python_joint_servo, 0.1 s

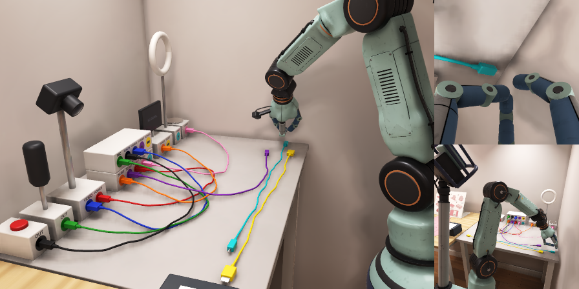R joints 38 1 116 -31 36 76, 322 -365 54, 0 -54 -84, 2 -84 54, 10, tips 0 -5 132, 15 9 147, -15 8 146. Torso joints 51. Base. Camera 149 843 446, 30 -89 -35, -95 -32 -2
arm.servo_j([0.668, 0.015, 2.028, -0.542, 0.623, 1.325])
arm.gripper.move(0.010)
arm.move_thumb(0.000, -0.005, 0.132)
arm.move_index(0.015, 0.009, 0.147)
arm.move_middle(-0.015, 0.008, 0.146)
torso.move(0.051)
base.move(0.000, 0.000, 0.000)

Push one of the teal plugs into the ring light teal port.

arm.servo_j([0.664, 0.016, 2.033, -0.550, 0.622, 1.340])
arm.move_thumb(0.000, -0.005, 0.133)
arm.move_index(0.015, 0.008, 0.146)
